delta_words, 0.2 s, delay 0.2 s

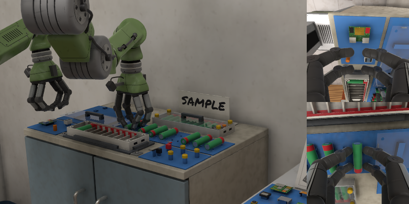R -72 409 1385, 0 100 0, -74 0 67, 19, tips 18 -18 147, 18 17 147, -18 18 147, -18 -18 147. L -313 379 1440, 13 99 -11, 64 0 76, 13, tips 18 15 130, 18 -14 130, -18 -14 130, -18 14 130. Base. Camera 427, -1 24 97, 100 4 0

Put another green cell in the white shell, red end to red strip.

R right 0 close 18t500504499i500496498m500494498r500506498 L right 0 open 1i500500500m500500500r500500500 B500500500
